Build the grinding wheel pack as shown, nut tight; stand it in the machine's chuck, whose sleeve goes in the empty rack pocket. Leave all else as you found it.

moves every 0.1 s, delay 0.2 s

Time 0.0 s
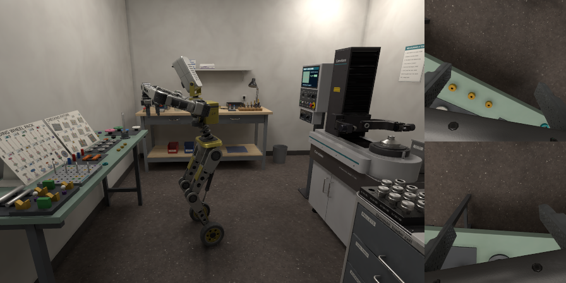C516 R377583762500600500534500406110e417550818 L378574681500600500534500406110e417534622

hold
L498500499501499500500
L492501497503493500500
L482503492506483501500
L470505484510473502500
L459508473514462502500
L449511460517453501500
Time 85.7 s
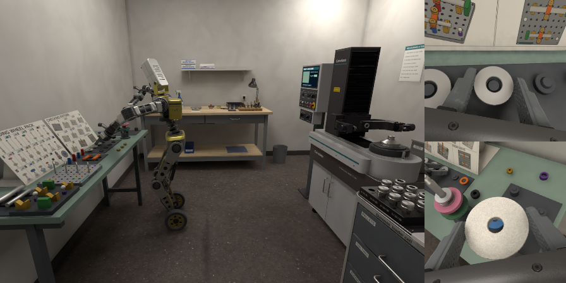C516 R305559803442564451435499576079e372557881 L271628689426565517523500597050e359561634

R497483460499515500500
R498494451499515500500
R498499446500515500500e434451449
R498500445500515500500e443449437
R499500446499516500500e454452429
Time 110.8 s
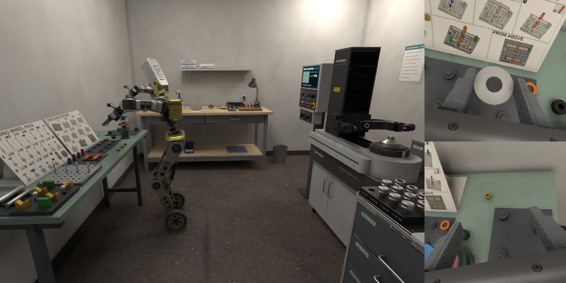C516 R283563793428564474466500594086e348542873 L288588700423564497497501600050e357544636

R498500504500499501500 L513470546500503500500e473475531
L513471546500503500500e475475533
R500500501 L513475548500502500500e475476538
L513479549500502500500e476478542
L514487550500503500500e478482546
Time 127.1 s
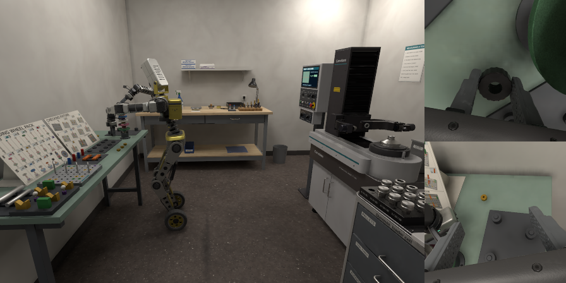C516 R282562796428564472463500593086e351545875 L279623745500600500566500425039e323558689

L500447500
L500446500500498500500
L500449501500495500500
L500457501500488500500
L500464500500480500500
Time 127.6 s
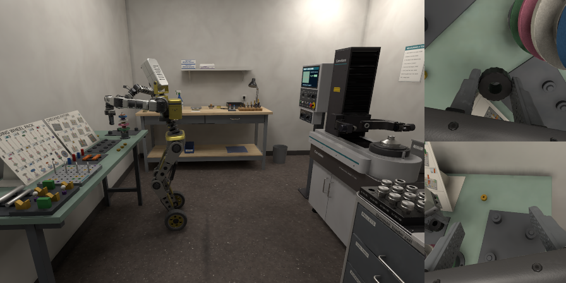C516 R282562796428564472463500593086e351545875 L279594746500600500568500427039e324544690

L500470500500474500500
L500473500500471500500
L500476500500469500500
R501499499500499500500 L501476500500469500500
R503497492498495501500 L504478501500469500500
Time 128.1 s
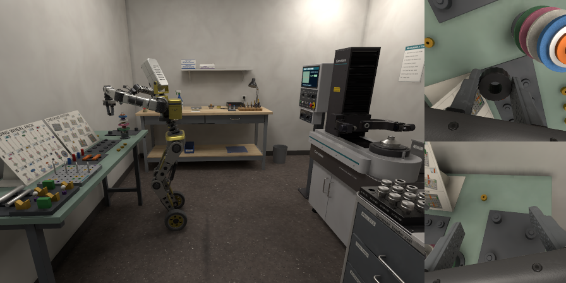C516 R282562796428564472463500593086e351545875 L279579746500600500592500461039e326535693

R507495484495490503497 L507482502500469500500
R512492472491483505507 L510485502500469500500
R516489463488477506494 L512487502500469500500e506487496
R518493462487474507500 L513488502500469500500
R518500465487473507493 L513488502500470500500
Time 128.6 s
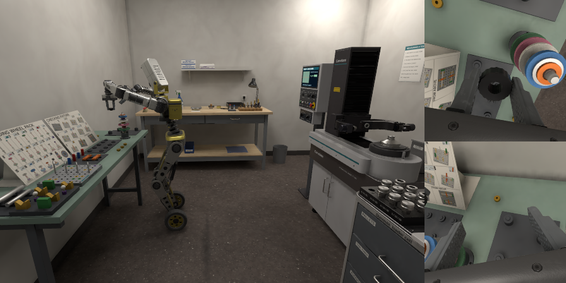C516 R286559785434555449442507581077e353547876 L283568746500600500597500523039e328529693

R514509474487476506500 L512489502500473500500
R510517483489479506500 L510491501500477500500
R508521488490481506500 L509493501500479499500
R507520490491484505500 L509495502500481499500
R505519492493486504500 L508498502500483500500
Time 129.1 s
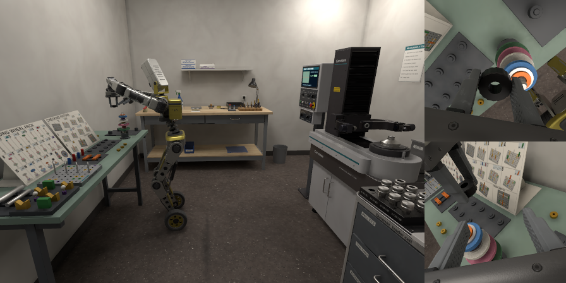C516 R293564773456536418415512551070e356553878 L289563747500600500578500562039e331524691

R505518492494486504503 L508498501500485500500
R506518492493486504500 L508498500500484500500
R507520491492484505496 L509499501500482500500
R508522491491483506500 L510500502500481500500
R509524491490482506500 L511500502500479500500
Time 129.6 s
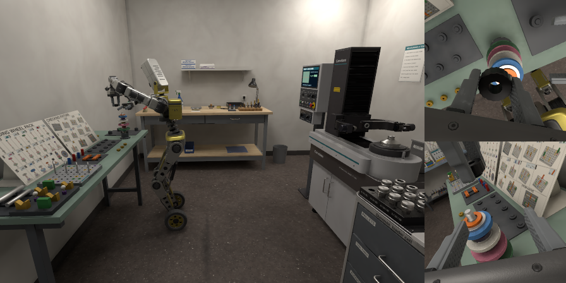C516 R296575768480520404403511522069e352557876 L294562748500600500552500585039e332522689

R510526490489479506500 L514499502500475500500
R510526490489479506500 L516499502500471500500
R507520493492485505500 L515499502500472500500
R505512497496491503500 L513499502500476500500
R503504499498496502500 L509500502500484500500
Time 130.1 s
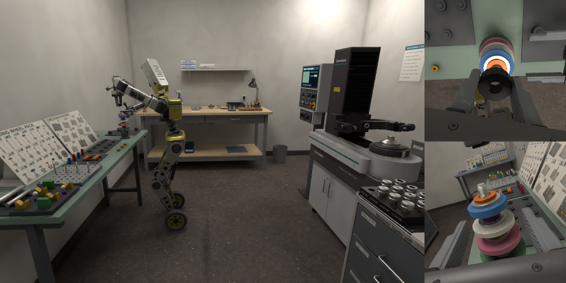C516 R300588763513501401401502487069e339566869 L301562749500600500508500600039e335518686

L504500501500492499500
L501499500500497499500
hold
hold
L500501500
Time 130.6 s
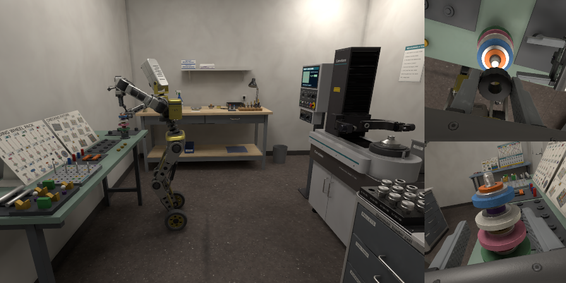C516 R301589763516500401401500484069e338567868 L303562749501600500492500600039e336517686

L500505500
L500511500
L500519500500500501500e499503496
L499524499
L500523499
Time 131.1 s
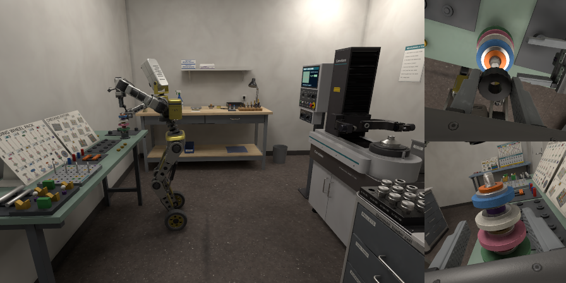C516 R301589763516500401401500484069e338567868 L303567749500600500492500600039e335518685

L500519500
L500514500
L500510500
L500507500
L500504500
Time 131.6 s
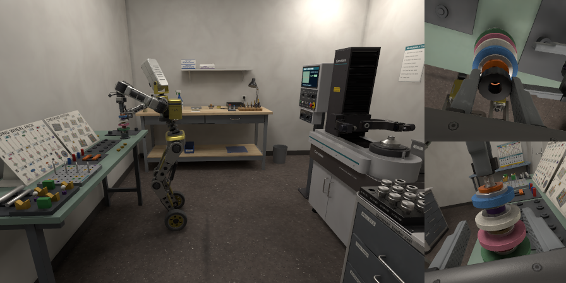C516 R301589763516500401401500484069e338567868 L303577749500600500492500600039e333521684

hold
L500501500
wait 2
L500501500500522500500
L500501500500545500500
L500501500500555500500
L500501500500555500500
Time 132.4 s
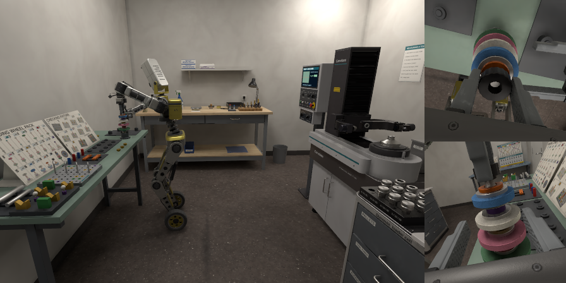C516 R301589763516500401401500484069e338567868 L303577749500600500513500599039e332524683

L500501500500555500500
L500501500500555500500
L500501500500555500500
L500501500500555500500
L500501500500555500500e498507499
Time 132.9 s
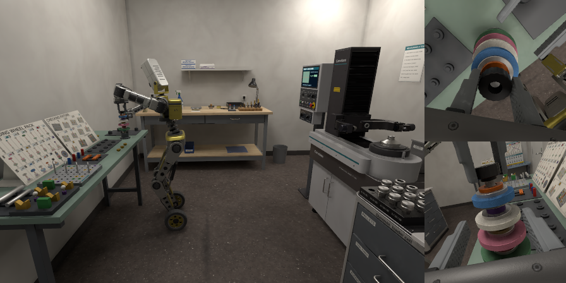C516 R301589763516500401401500484069e338567868 L303577749500600500595500532039e329530682

L500501499500555501500
L500501500500555501500
L499501500500555500500
L499501500500555500500
L500501500500555501500
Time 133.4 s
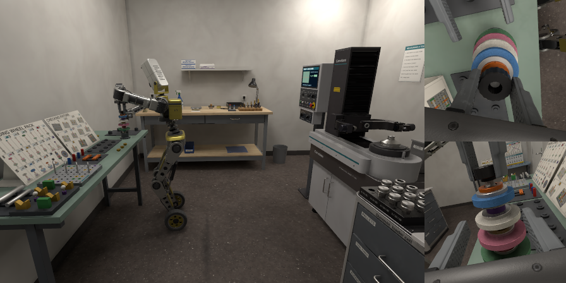C516 R301589763516500401401500484069e338567868 L303577749500600500577500437039e328535683

L500501500500555501500
L499501500500555500500
L499501500500555500500e501496499
L500501500500555500500
L500501500500555501500
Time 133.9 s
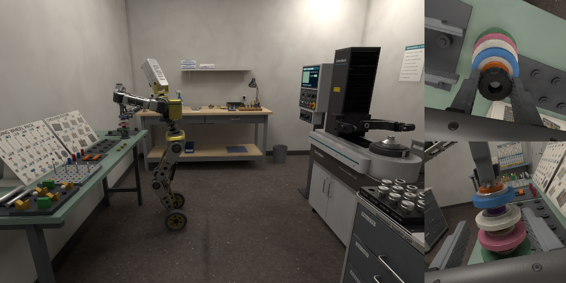C516 R301589763516500401401500484069e338567868 L303577749500600500497500400039e327537683

L500501500500551500500e499504500
L499501500500532500500
L500501500500512500500
hold
hold
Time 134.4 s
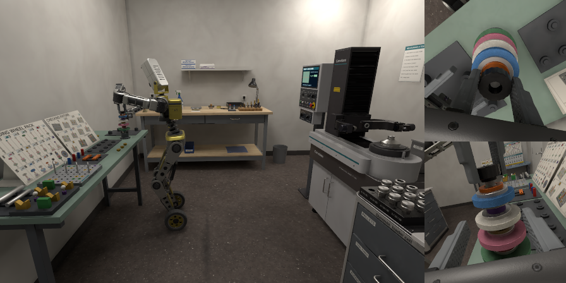C516 R301589763516500401401500484069e338567868 L303578749500600500427500431039e327538683

L500500500500500500500
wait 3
L500500500500500500514
L500500500500500500509
L500500500500498500500
L500500500500482500500
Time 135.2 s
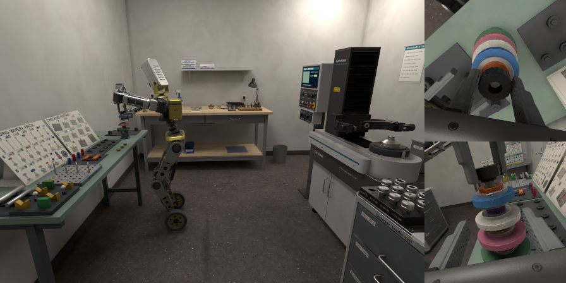C516 R301589763516500401401500484069e338567868 L303578749500600500426500432048e327538683

L499501500500462500500
L499501500500451500500
L500501500500448500500
L500500500500447500500
L500500500500447500500
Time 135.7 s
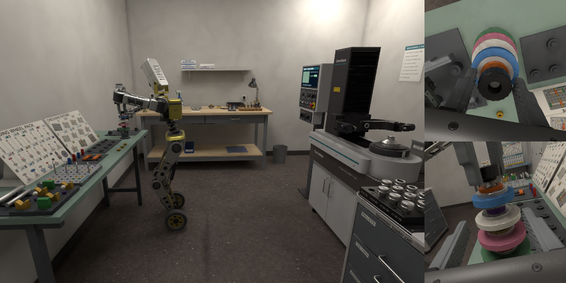C516 R301589763516500401401500484069e338567868 L303578749500600500473500404048e327536682

L500500500500447500500e504490498
L500500500501448500500
L500500500501448500500
L500500500500448500500
L500500500500447500500
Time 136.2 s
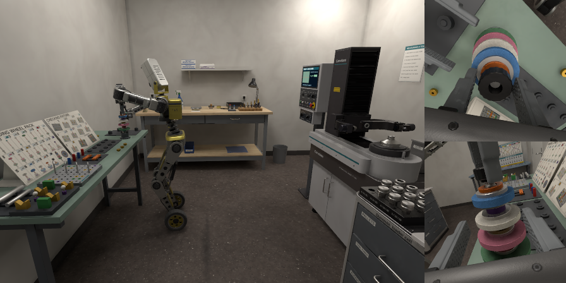C516 R301589763516500401401500484069e338567868 L303578749500600500572500430048e329532682

L500500501500447500500
L500500500500448500500e505488501
L500500500500448500500
L500500500501447500500
L500500500501447500500
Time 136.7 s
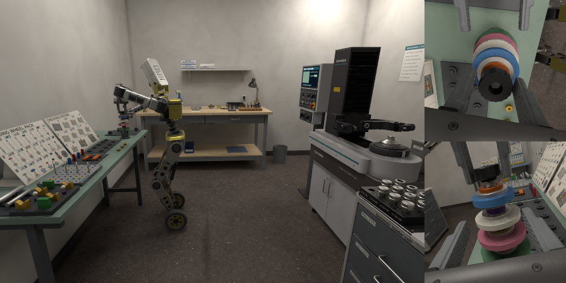C516 R301589763516500401401500484069e338567868 L303578749500600500598500520048e331526683

L500500499500448500500
L501500500500448500500
L500500500500448500500e506486504
L500500500500448500500
L500500500500447500500
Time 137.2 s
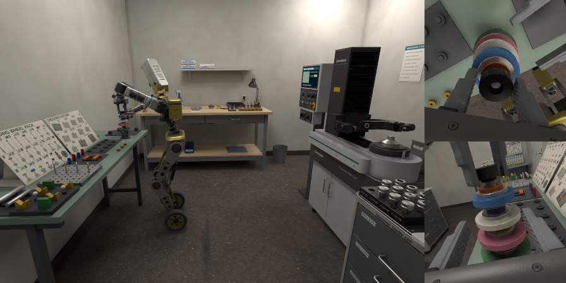C516 R301589763516500401401500484069e338567868 L303578749500600500540500592048e334521684

L500500501500447500500
L500500501500448500500
L500500500500448500500
L500500499501448500500
L500500500500448500500e510485508
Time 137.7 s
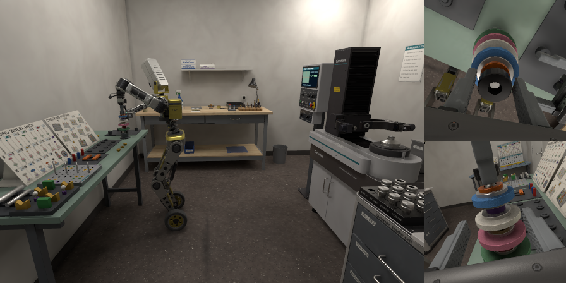C516 R301589763516500401401500484069e338567868 L303578749500600500447500585048e337514686

L500500500500447500500
R500500500 L500500501500449500500
L500500500500465500500
L500500499500485500500
L500500500
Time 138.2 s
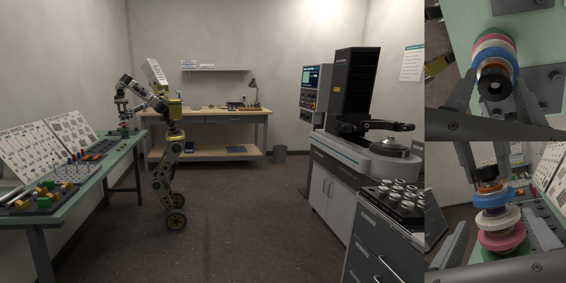C516 R301589763516500401401500484069e338567868 L303578749499600500401500514048e342508690

L500500500500500500460
L500500500500501500460
L500500500500501500490
L500500500500500500490
L500500500500501500490
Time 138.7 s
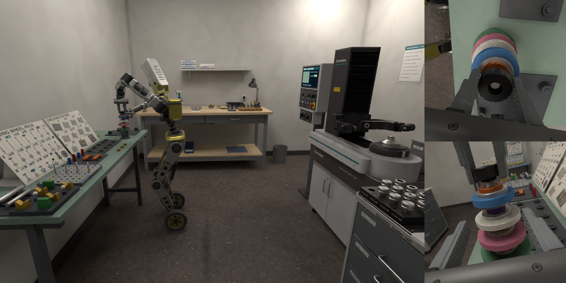C516 R301589763516500401401500484069e338567868 L303578749500600500401500511039e342507690

L500500500500518500500
L500500500500539500500
L500500500500551500500
L500500500500553500500
L500500500500553500500
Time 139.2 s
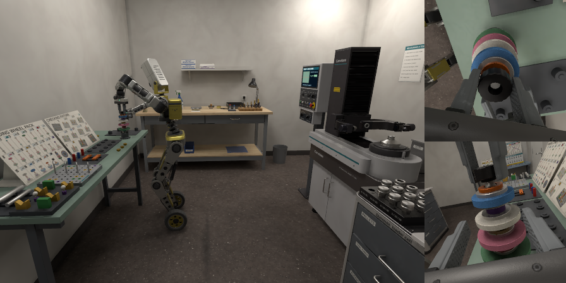C516 R301589763516500401401500484069e338567868 L303578749499600500422500563039e339511688

L500500500500553500500
L500500500500553500500
L500500500500553500500e494511497
L500500500500554500500
R500500500 L500500500500554500500
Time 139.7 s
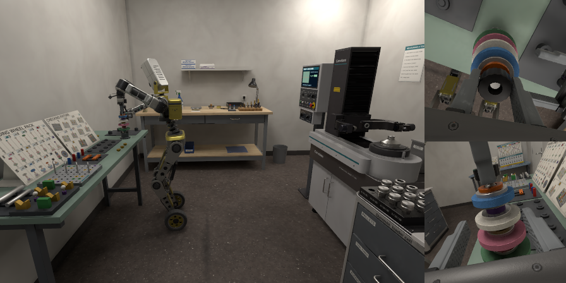C516 R301589763516500401401500484069e338567868 L303578749500600500509500600039e335518684

L500500500499553500500
L500500500500553500500
L500500500500554500500
L500500500500554501500
L500500500500553501500e497507499
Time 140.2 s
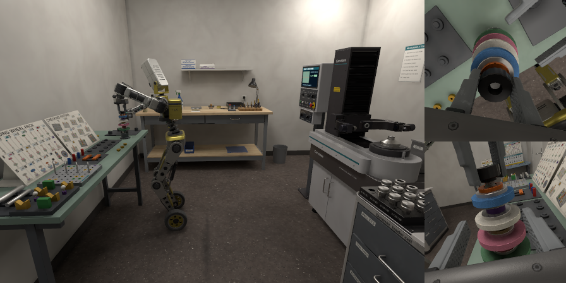C516 R301589763516500401401500484069e338567868 L303578749500600500583500556039e332525683

L500500500500553500500
L500500500500554500500
L500500500500554501500
L500500500500553501500
L499500500500553500500
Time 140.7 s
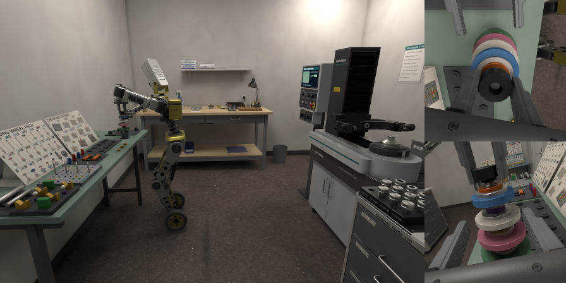C516 R301589763516500401401500484069e338567868 L303578749500600500588500453039e329530682

L499500500500554500500
L500500500500554501500
L500500500500553501500e498505500
L500500500500553500500
L500500500500554500500
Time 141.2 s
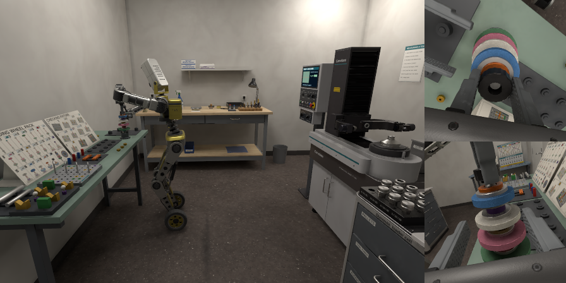C516 R301589763516500401401499484069e338567868 L303579749500600500510500401039e328535682

L500500500500554500500
L500500500500553500500
L500500500500552500500
L500500500500536500500
L500500500500515500500
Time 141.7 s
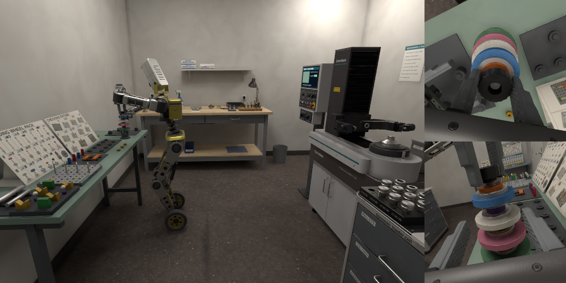C516 R301589763516500401401500484069e338567868 L303579749500600500430500429039e327539683

hold
hold
L500500500500500500514
L500500500500500500509
hold
hold
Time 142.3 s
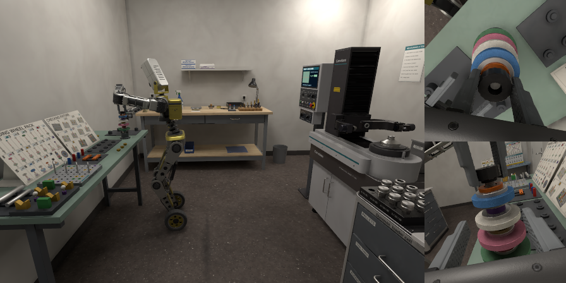C516 R301589763516500401401500484069e338567868 L303579749500600500421500439053e326540683

L500500500500492500500
L500500500500472500500
L500500500500454500500e503491498
L500500500500447500500
L500500500500447500500
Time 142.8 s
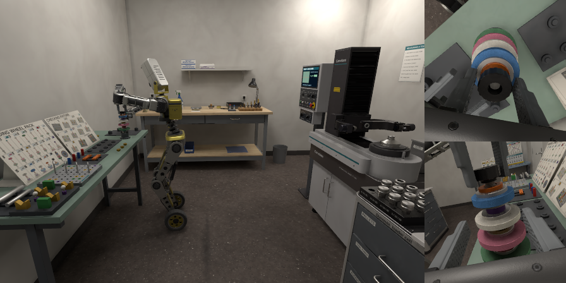C516 R301589763516500401401500484069e338567868 L303579749500600500440500420048e327538682

L500500500501447500500
L500500500501447500500
L500500500500447500500
L500500500500447499500
L500500500500446499500
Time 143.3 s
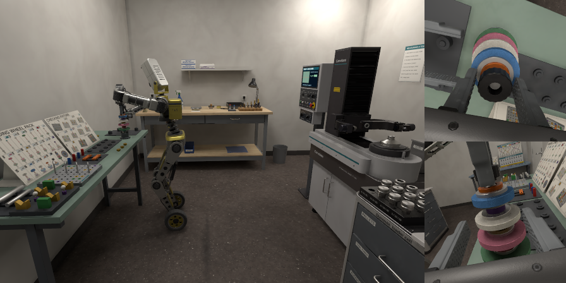C516 R301589763516500401401500484069e338567868 L303579749499600500533501406048e328534682

L500499500500446500500e504488500
L500500500500447500500
L500500500500447500500
L500500500500447500500
L500500500500447501500
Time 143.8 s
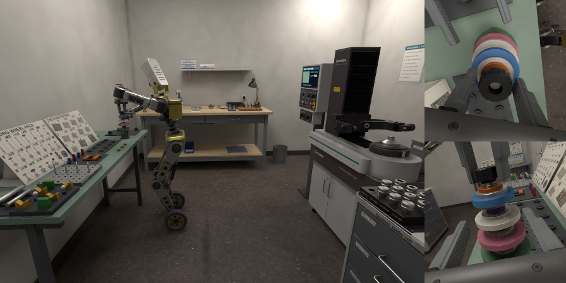C516 R301589763516500401401500484069e338567868 L303579749500600500599500485048e330529682

L500500500500447500500
L500500500500446500500e506487501
L500500500500446500500
L500500500500447500500
L500500500500447500500
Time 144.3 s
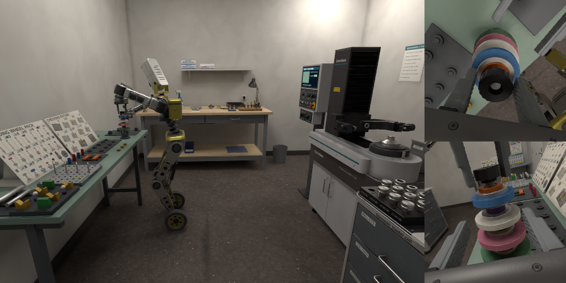C516 R301589763516500401401500484069e338567868 L303579749500600500574500567048e332523683

L500500500500447500500
L500500500500447500500
L500500500500447500500e508485505
L500500500500447500500
L500500500500447500500
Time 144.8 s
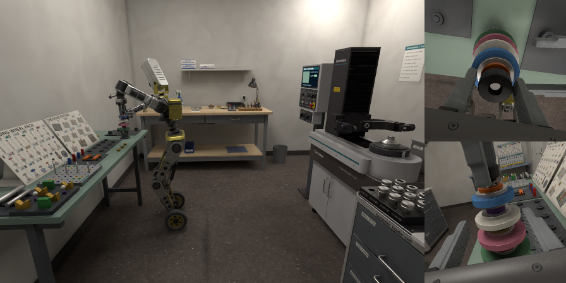C516 R301589763516500401401500484069e338567868 L303579749500600500485500599048e335517685

L500500500500447500500
L500500500500446500500
L501500500500446500500
L500500500500455500500
L500500500500475500500
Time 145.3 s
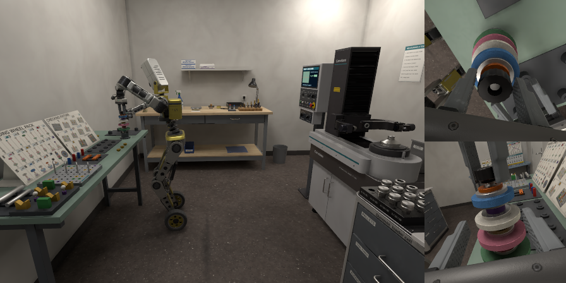C516 R301589763516500401401500484069e338567868 L303579749500600500406500533048e340510688

hold
hold
L500500500500501500460
L500500500500501500460
L500500500500500500460
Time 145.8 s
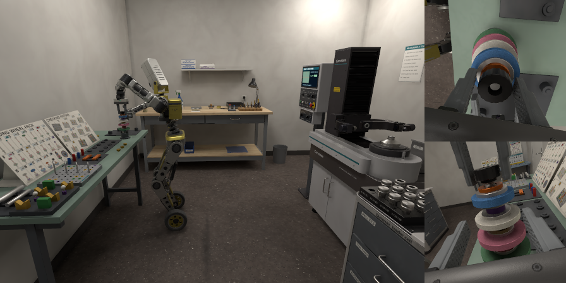C516 R301589763516500401401500484069e338567868 L303579749500600500401500511048e341509690

hold
L500500500500500500460
L500500500500500500490
L500500500500508500490
L500500500500528500490
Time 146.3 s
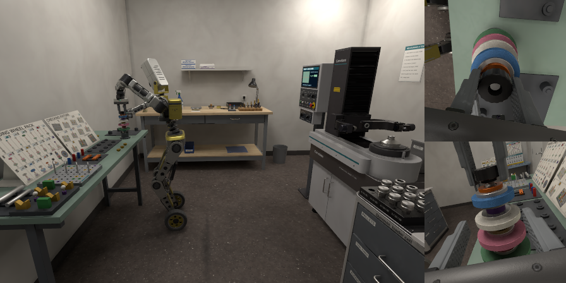C516 R301589763516500401401500484069e338567868 L303579749500600500401500512039e341509689

L500500500500546500500
L500500500500553500500
L500500500500553500500
L500500500500553500500
L500500500500553500500e494511495
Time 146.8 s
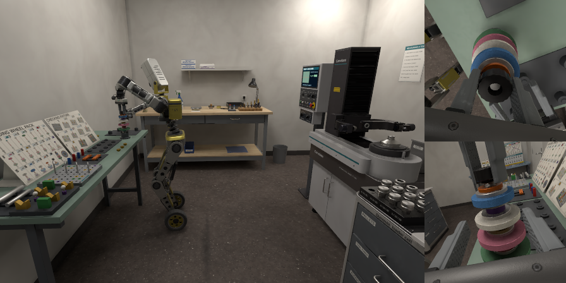C516 R301589763516500401401500484069e338567868 L303579749500600500429500571039e337514686

L500500500500554500500
L500500500500554500500
L500500500500553500500
L500500500500553500500
L500500500500553500500
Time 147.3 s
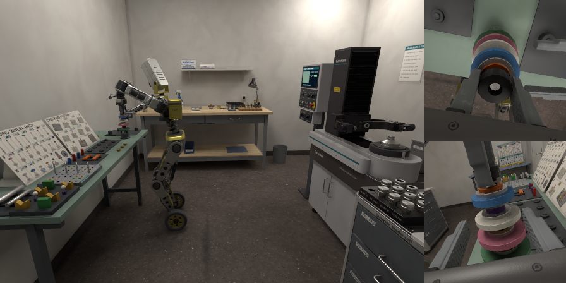C516 R301589763516500401401500484069e338567868 L303579749500600500529500596039e333521684

L500500500500554500500
L500500500500554500500e497508499
L500500500500553500500
L500500500500553500500
L500500500500554500500
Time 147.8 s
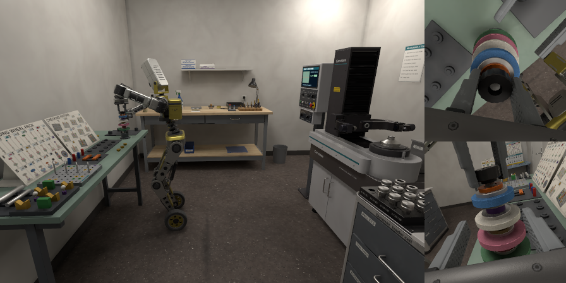C516 R301589763516500401401500484069e338567868 L303579749500600500593500538039e331527683

L500500500500554501500
L500500500500553501500
L499500500500553500500
L499500500500554500500
L500500500500554501500
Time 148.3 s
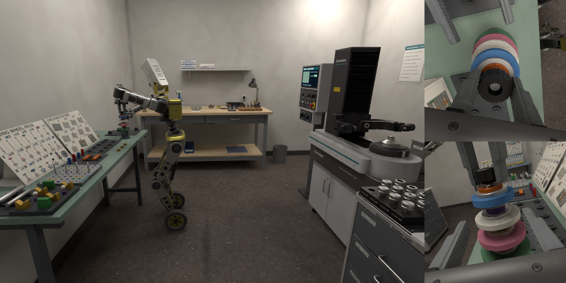C516 R301589763516500401401500484069e338567868 L303579749500600500583500444039e329533682

L500500500500553501500e499503499
L500500500500553500500
L500500500500553500500
L500500500500554500500
L500500500500554500500
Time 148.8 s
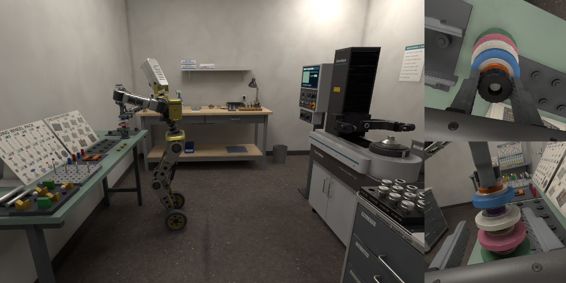C516 R301589763516500401401500484069e338567868 L303579749500600500499500400039e327536682

L500500500500554500500
L500500500500545500500
L500499500500525500500
hold
hold
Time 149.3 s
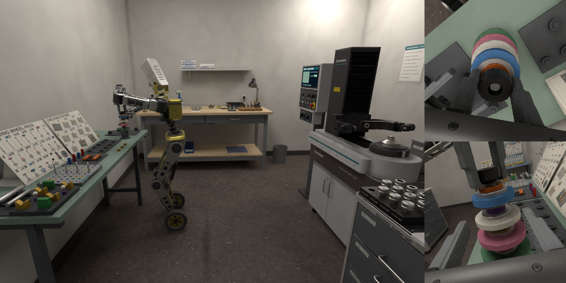C516 R301589763516500401401500484069e338567868 L303579749500600500422500437039e326540683

hold
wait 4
L500498500500500500514
L500498500500500500509
hold
hold
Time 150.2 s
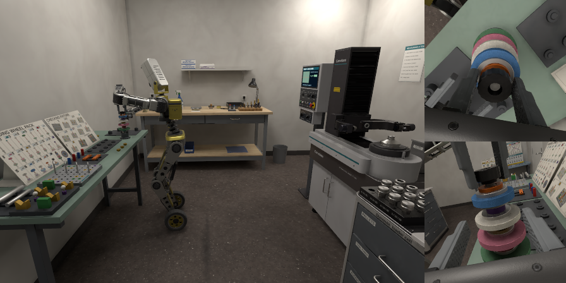C516 R301589763516500401401500484069e338567868 L303579749500600500420500439053e326540683

L500501500500492500500
L500501500500472500500
L500500500500455500500
L500500500500448500500
L500500500500446500500
